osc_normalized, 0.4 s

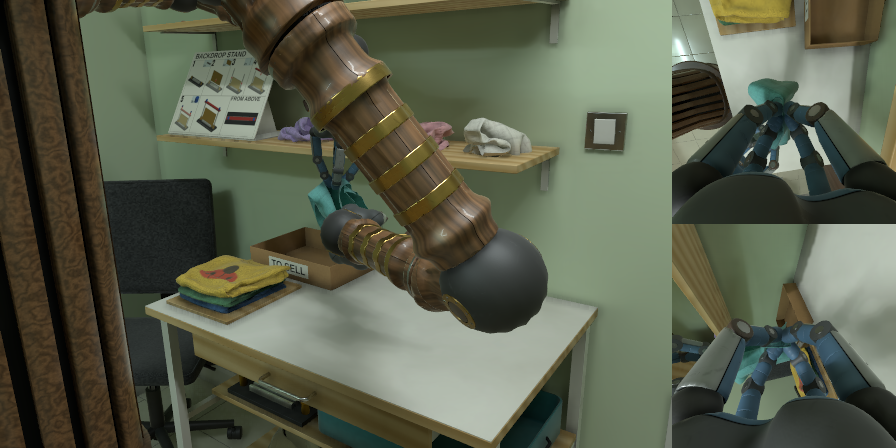R 625 -29 233, 83 44 -34, -54 51 -67, 4, tips 0 -14 174, 9 -3 173, -1 10 173, -12 1 173. L 656 64 352, 11 24 -96, 77 59 24, 6, tips 0 12 181, 12 -2 182, 1 -13 180, -12 2 181. Base. Camera -357 -725 617, 76 59 -28, 61 -79 -4

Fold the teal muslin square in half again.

[-0.014, -0.075, 0.099, -0.024, 0.051, 0.031, 1.00, 0.000, 0.000, 0.000, 0.000, 0.000, 0.000, 0.000, 0.000, 0.000, 0.000, 0.000, 0.000, -0.016, 0.069, -0.080, -0.210, -0.096, -0.234, 0.85, 0.000, 0.040, -0.008, 0.027, 0.013, -0.025, -0.004, -0.034, -0.004, -0.047, -0.003, -0.006, 0.000, 0.000, 0.000]
